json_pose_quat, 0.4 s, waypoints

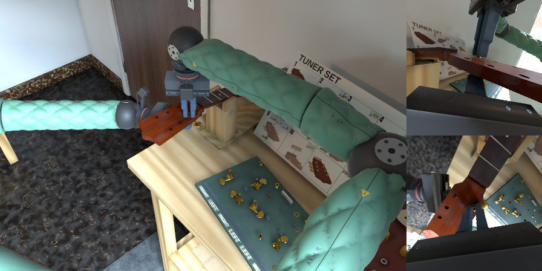R 743 98 1025, 0 0 -100, 42 -91 0, 9. L 744 109 973, 6 -98 17, -100 -6 0, 0. Base. Camera 73 -295 1719, 62 33 -71, 46 -89 -1
{"right": {"position": [0.743, 0.098, 1.025], "rotation": [0.002, 0.977, 0.213, -0.002], "gripper": 0.009}, "left": {"position": [0.744, 0.109, 0.973], "rotation": [0.522, 0.470, -0.443, 0.557], "gripper": 0.000}, "base": [0.000, 0.000, 0.000]}

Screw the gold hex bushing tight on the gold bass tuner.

{"right": {"rotation": [0.001, 0.998, -0.061, 0.000], "gripper": 0.000}, "left": {"position": [0.744, 0.108, 0.976], "rotation": [0.525, 0.466, -0.439, 0.561]}}
